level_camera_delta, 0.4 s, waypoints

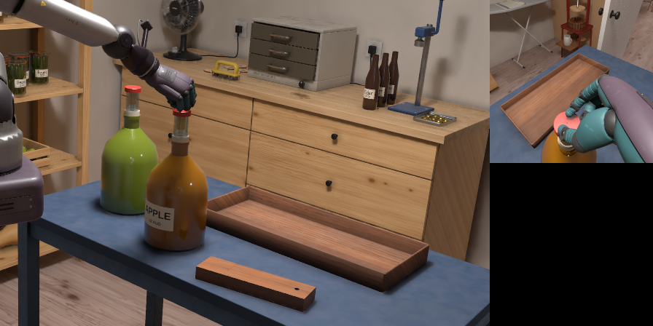R -117 429 1800, 14 81 57, 97 -1 -22, 6, tips 17 31 124, 16 61 125, 6 43 74, -10 40 66, -21 39 59. Camera 1589, 2 30 95, 100 -8 0

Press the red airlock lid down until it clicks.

R497519502498500502494t498507498i500494498m500500493r500500493l501500495
